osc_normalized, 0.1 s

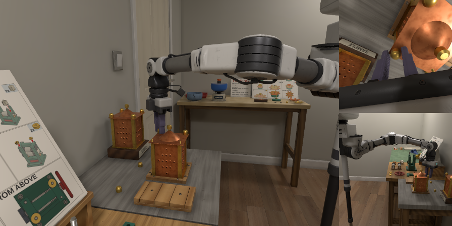R 787 41 943, 0 0 -100, -68 74 0, 24. Base. Camera 557 794 1188, 24 -94 -23, -97 -24 -2

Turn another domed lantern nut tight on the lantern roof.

[0.000, 0.000, 0.000, 0.004, 0.001, 0.330, 0.56, 0.000, 0.000, 0.000]
